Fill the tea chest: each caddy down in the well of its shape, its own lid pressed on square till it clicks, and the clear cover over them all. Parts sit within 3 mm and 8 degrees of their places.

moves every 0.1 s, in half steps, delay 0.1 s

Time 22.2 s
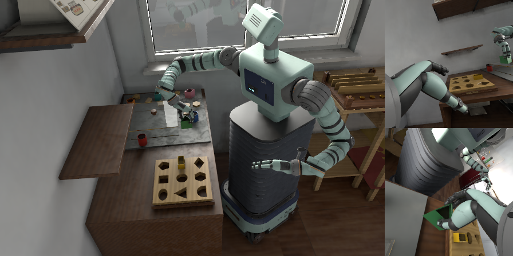C539 R479713519500600500592500462034t513516604i521564605m504561605e471674596 L561714438436562546577553537081t513510603i518411604m503410605e657716475

B503510559
B503508549
B502506536
B501503520
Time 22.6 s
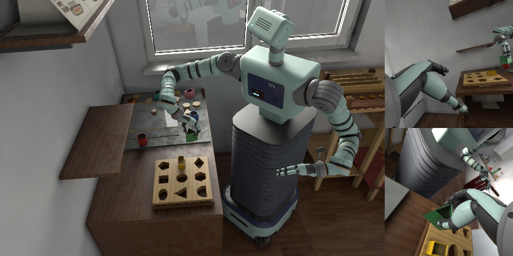C539 R486713495500600500598500479034t513516604i521564605m504561605e463674569 L581714430428561533569553550081t513510603i518411604m503410605e668716484

hold
Rt500523493i496487497m502488496
hold
hold
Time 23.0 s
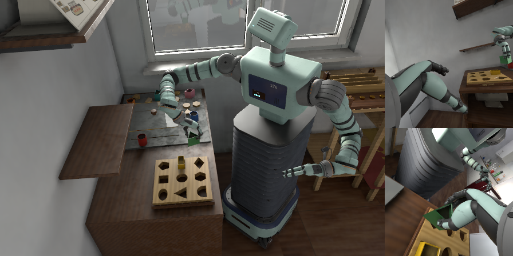C539 R487713491500600500598500483034t513516604i521564605m504561605e462674564 L585714429427562530567553552081t513510603i518411604m503410605e670716486

hold
R497494484500506500500
R492492465500516500500
R489494445500524500500
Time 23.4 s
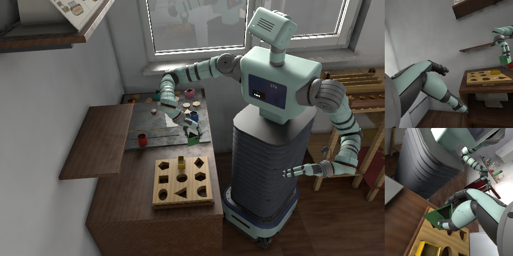C539 R487713489500600500598500481034t513516604i521564605m505562605e462674563 L585714429427562531567553552081t513510603i518411604m503410605e670716486

R484496427500530500500
R480500409500538502500
R476504396498544502500
R475510392498546502500
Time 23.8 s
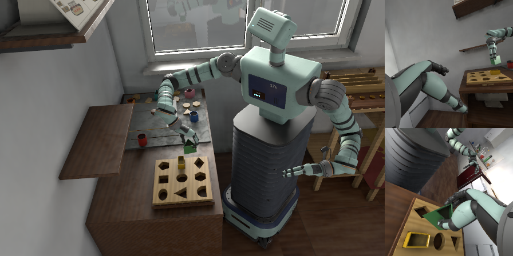C539 R483713473500600501591500459034t512516604i521564605m505562605e462676552 L584714429427562531567553552081t513510603i518411604m503410605e670716486

R475514392498546502500
R476518394498546502500
R478522398498544502500
R481526415496538502500
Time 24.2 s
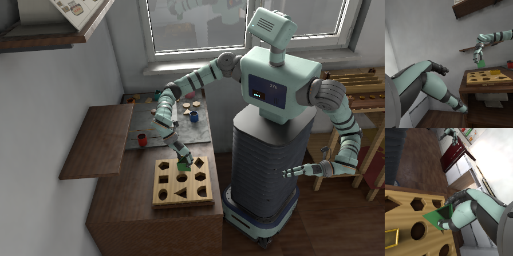C539 R477717449501600502572501430034t512516604i521564605m505562605e465679535 L584714429427562531567553552081t513510603i518411604m503410605e670716486

R484528435496530504500
R490530463498518504500
R497526486498508502500
R500514496
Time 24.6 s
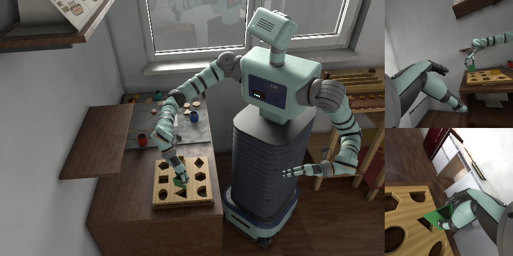C539 R474724434500600501555501416034t512516604i521564605m505562605e470681523 L585714429427562531567553552081t513510603i518411604m503410605e670716486

hold
hold
hold
R500506502498504504500t502523494
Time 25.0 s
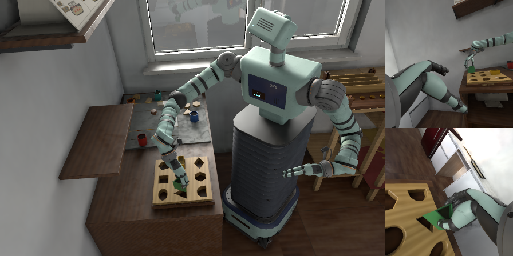C539 R474726433500600500554500416034t512516604i521564605m505562605e471682523 L585714429427562531567553552081t513510603i518411604m503410605e670716486

R500514502496506506500
R502518502496504506500
R502520502498502504500
R500522502498502502500
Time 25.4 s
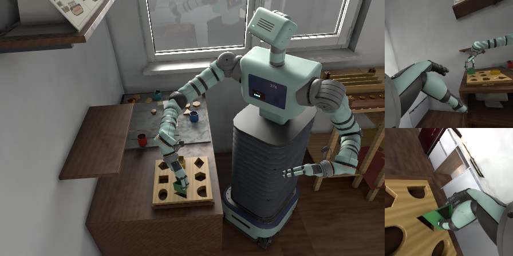C539 R474730433497600498551500414034t513516604i521564605m505562605e471684525 L585714429427562531567553552081t513510603i518411604m503410605e670716486

R502520502
R502516502
R500512502
R500510502
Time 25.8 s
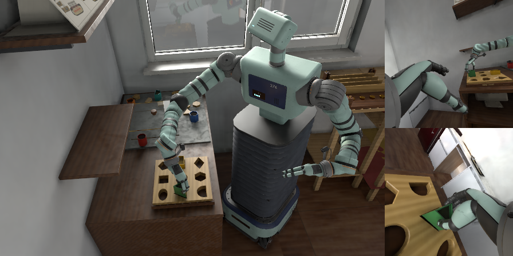C539 R474735433496600497551500414034t513516604i521564605m505562605e472687525 L585714429427562531567553552081t513510603i518411604m503410605e670716486

R502508502
R502504502
hold
hold
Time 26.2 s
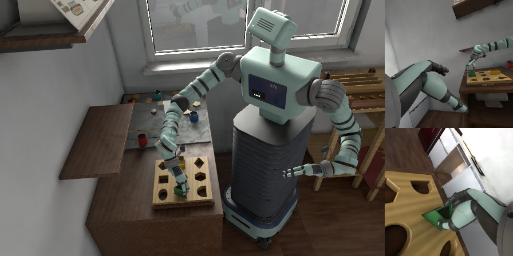C539 R474737433496600497550500414034t513516604i521564605m505562605e473688525 L585714429427562531567553552081t513510603i518411604m503410605e670716486

hold
R500502502
R500508502
R502508502
R502508502
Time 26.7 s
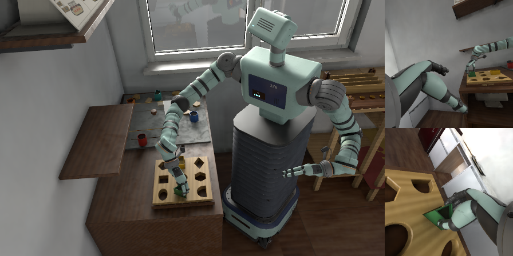C539 R474739433496600497550499414034t513516604i521564605m505562605e473689525 L585714429427562531567553552081t513510603i518411604m503410605e670716486

R502506502
R500504502t502518496i497490498m501491497
Rt500506499i499497499m501497499
Rt500499500i500501500m500501500
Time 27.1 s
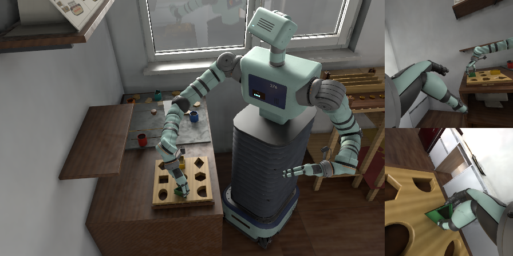C539 R474741433496600497551499414034t513516604i521564605m505562605e474690524 L585714429427562531567553552081t513510603i518411604m503410605e670716486

Rt500499500i500501500
Rt500498500i499502500m500502500
Rt500498500i499502500m500502500
Rt500494500i499505500m500506500
Rt500490500i499512500m501513500
